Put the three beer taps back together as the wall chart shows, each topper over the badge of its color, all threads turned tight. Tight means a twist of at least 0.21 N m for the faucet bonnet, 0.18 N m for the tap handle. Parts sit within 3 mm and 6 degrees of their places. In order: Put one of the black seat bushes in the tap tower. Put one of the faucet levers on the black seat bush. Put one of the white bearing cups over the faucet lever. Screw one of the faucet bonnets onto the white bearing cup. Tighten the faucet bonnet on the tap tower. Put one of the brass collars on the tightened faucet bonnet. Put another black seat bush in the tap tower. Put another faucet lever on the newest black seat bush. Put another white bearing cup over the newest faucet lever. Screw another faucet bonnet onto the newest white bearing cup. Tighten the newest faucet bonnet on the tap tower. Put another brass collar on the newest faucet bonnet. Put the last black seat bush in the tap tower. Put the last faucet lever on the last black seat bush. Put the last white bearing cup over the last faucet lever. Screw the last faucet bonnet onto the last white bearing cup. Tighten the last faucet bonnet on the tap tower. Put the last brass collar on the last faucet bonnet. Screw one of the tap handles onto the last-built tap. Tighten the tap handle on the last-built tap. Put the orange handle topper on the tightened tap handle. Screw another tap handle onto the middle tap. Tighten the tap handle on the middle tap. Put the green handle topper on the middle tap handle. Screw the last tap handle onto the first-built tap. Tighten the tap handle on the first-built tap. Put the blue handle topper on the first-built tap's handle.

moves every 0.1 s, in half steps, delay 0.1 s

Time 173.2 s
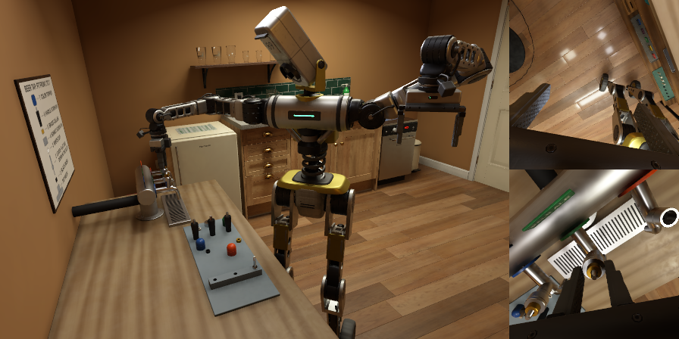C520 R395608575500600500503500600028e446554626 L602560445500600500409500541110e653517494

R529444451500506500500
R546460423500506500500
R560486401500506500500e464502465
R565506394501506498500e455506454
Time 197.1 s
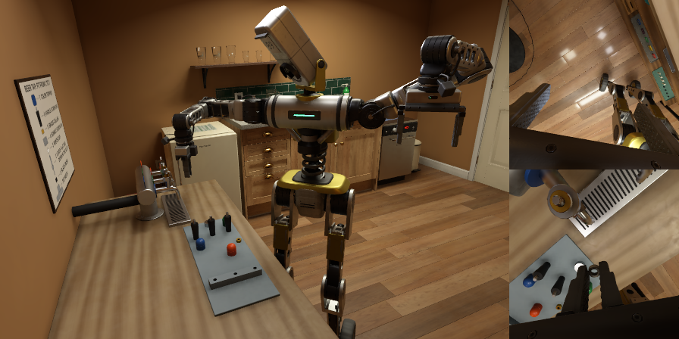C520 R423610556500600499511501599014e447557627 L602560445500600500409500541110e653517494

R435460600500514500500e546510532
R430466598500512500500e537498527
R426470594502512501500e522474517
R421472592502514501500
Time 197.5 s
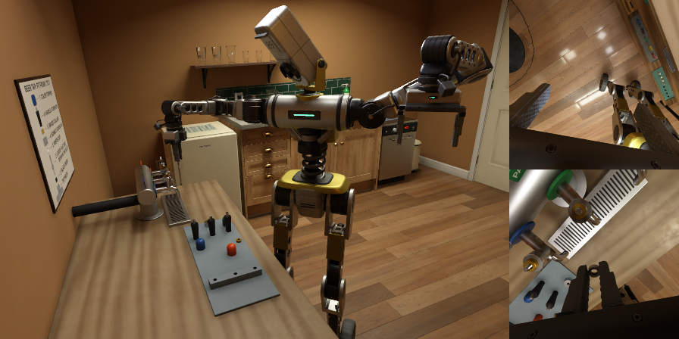C520 R409601578501600499520501598014e455556633 L602560445500600500409500541110e653517494

R416476588502514501500
R418482576502512501500e486472491
R427486565501512503500e481474487
R445490544501514503500
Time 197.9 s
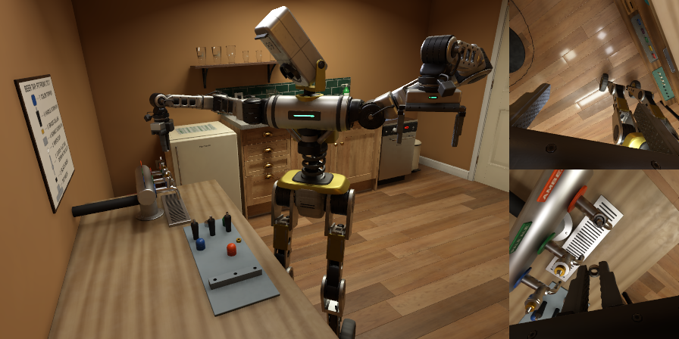C520 R391596596501600499530500595014e452551631 L602559445500600500409500541110e654517494

R466496523502512501500
R482498508502506501500
hold
hold
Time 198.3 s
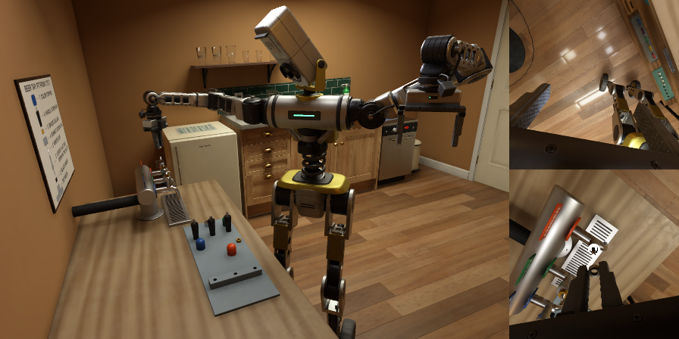C520 R385595601500600500536500593014e450550629 L602560445500600500409500541110e653517494

hold
R498514499
R497528501
R497538501
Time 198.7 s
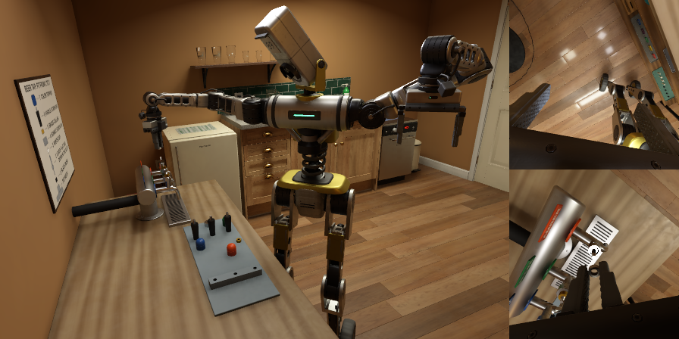C520 R385598601500600500536500593014e450551629 L602560445500600500409500541110e653517494

R498540499
R500534500
R500526500
R500514500
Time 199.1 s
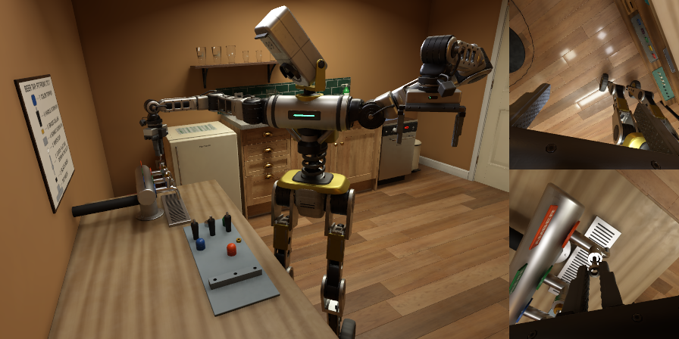C520 R384605601500600500536500593014e450551630 L602560445500600500409500541110e653517494

R500504500
hold
hold
R502516501
R502530501500502500500e501514503
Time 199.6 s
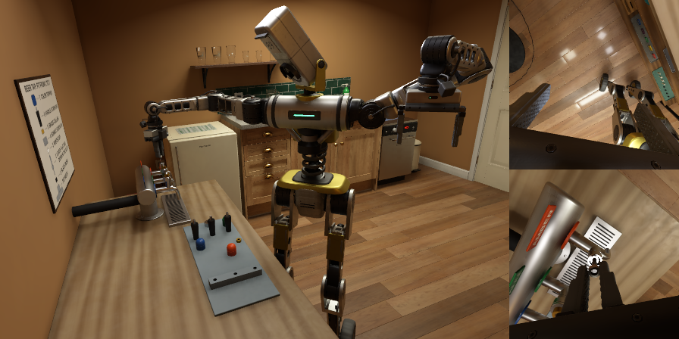C520 R384607601500600500536500593014e450552630 L602560445500600500409500541110e653517494

R499534502e500512500
R499528502e498504499
R500516500e500502500
hold
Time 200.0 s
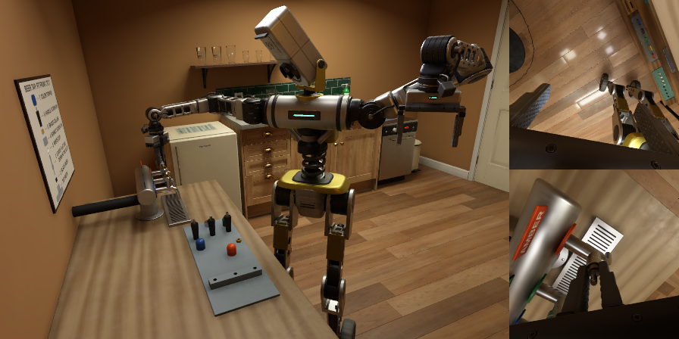C520 R384613601500600500537500593014e450553630 L602560445500600500409500541110e653517494

R500500500
hold
R500500500500500500511
hold
hold
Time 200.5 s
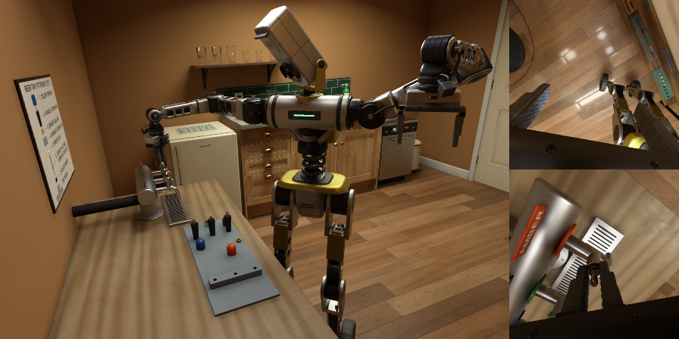C520 R384613601500600500537500593025e450553630 L602560445500600500409500541110e653517494

hold
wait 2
R500486500
R503470499
R510446495
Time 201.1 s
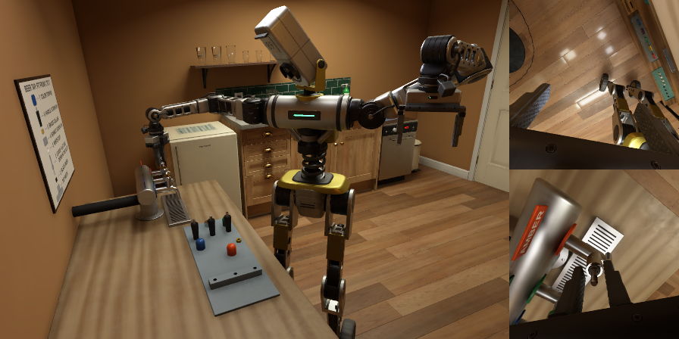C520 R384612601500600500537500593025e450553630 L602560445500600500409500541110e653517494

R524430488500500500505e515490510
R556442465e527498519
R583468443500500500503
R593494432
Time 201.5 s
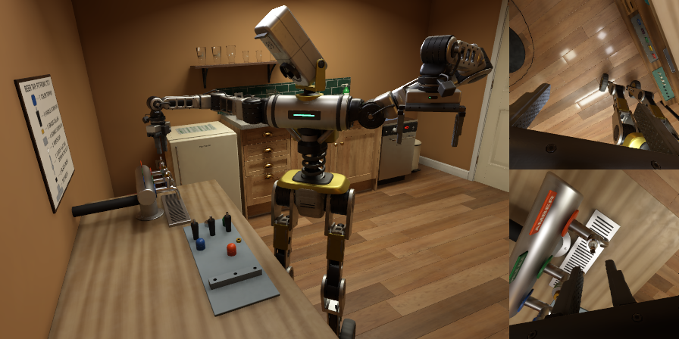C520 R391600597500600500537500593030e454551632 L602559445500600500409500541110e654517494

R592512425499500497504e521504512
R588528419e509506505
R584538418500500500504e496508499
R578546416e482504491
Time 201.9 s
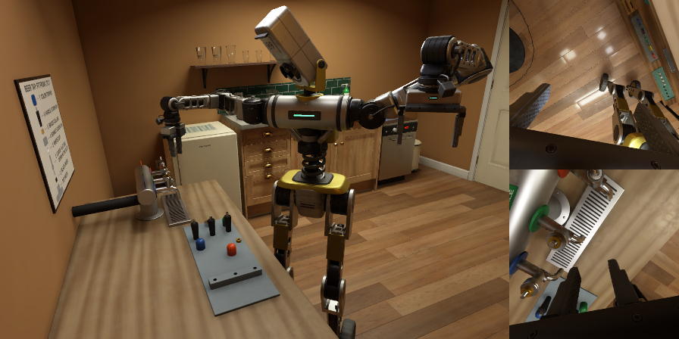C520 R411601581500600500537500593037e459552635 L602560445500600500409500541110e653517494

R572554416e466502481
R565562417499498497500e453502472
R560568418e439506458
R556572418
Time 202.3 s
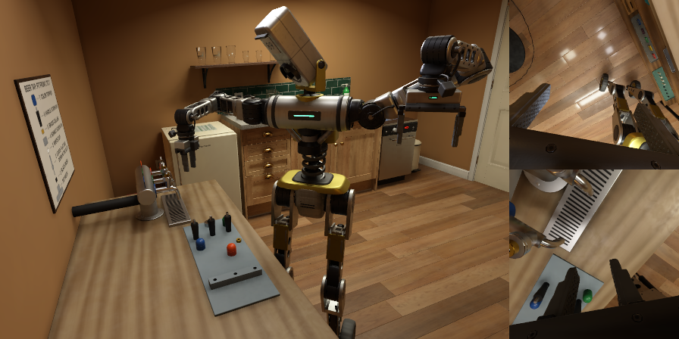C520 R428615561499600501536500593041e448553628 L602560445500600500409500541110e653517494

R549576420498500499503
R544582422
R538582427
R530578436
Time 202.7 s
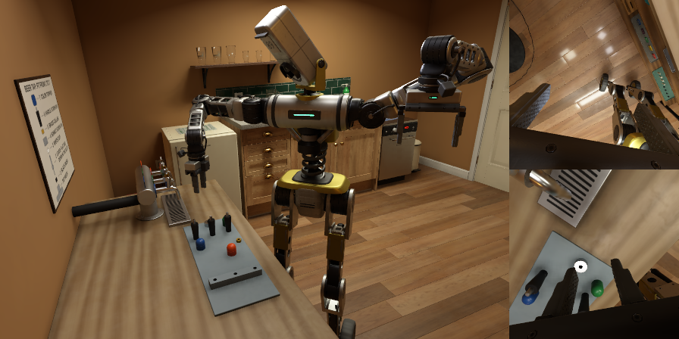C520 R438630546500600500536500593044e435553614 L602560445500600500409500541110e654517494

R523572449
R514554467
R506532483
R500514494
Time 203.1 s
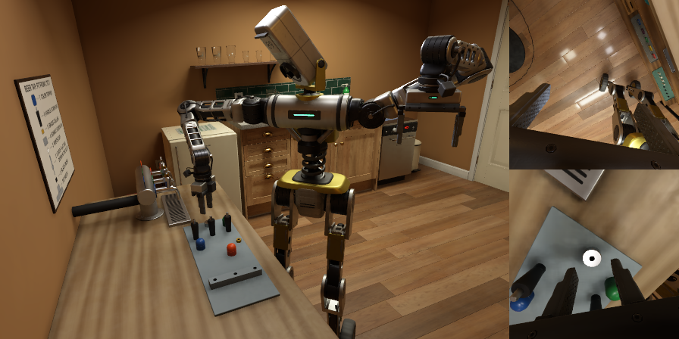C520 R444646534500600500536500593044e424557594 L602560445500600500409500541110e654517494

hold
hold
R500500500
R500502500
R500514500
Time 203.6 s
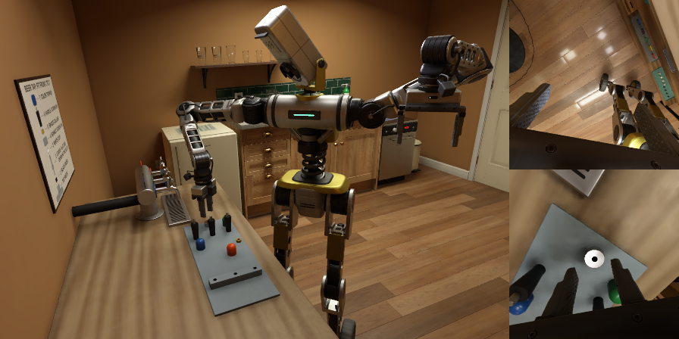C520 R444647533500600500536500593044e424557593 L602560445500600500409500541110e654517494

R500530500
R500540500
R501544503
R499538502
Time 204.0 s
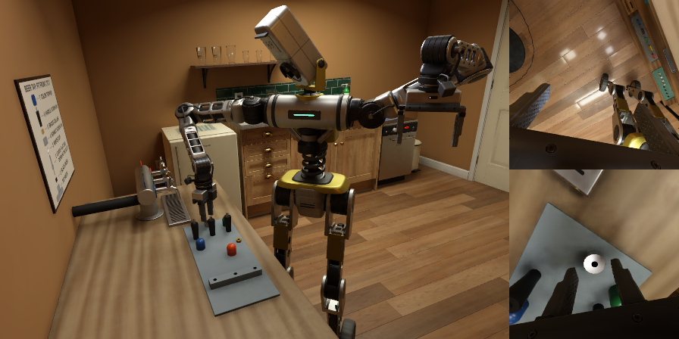C520 R444654533500600500536500593044e423560589 L602560445500600500409500541110e654517494

R500528500
R502516501
hold
R500500500
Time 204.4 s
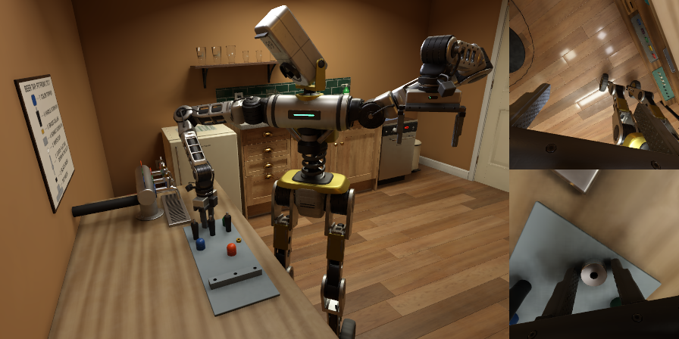C520 R444659534500600500536500593044e423561587 L602560445500600500409500541110e654517494

hold
R500500500500500500460
R499500497500500500460
R499500497500500500460
R498498499500500500490
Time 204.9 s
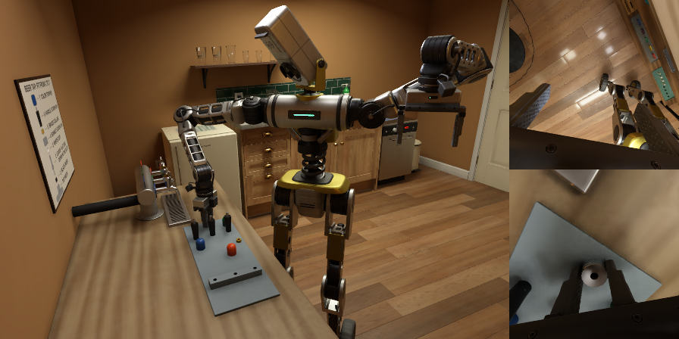C520 R444659533500600500536500593031e423561587 L602560445500600500409500541110e654517494

R500498500500500500490
R500500500500500500490
hold
hold
hold
